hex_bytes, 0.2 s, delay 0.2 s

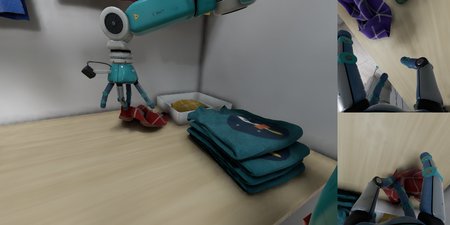R -137 127 370, -3 100 0, 2 0 100, 0, tips 0 -6 123, 75 0 122, 0 6 122, -84 0 118. L -460 63 -14, 0 100 0, -65 0 76, 43, tips 0 29 123, 96 0 108, 0 -28 124, -95 0 110. Base. Head -40 22. Camera 1034, 0 37 93, 100 0 0

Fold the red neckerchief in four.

83A75D6D17FE86B992FFF800800800800800800800800800800800800800800800800800800A76800800800800800800800800800800800800800800800800800
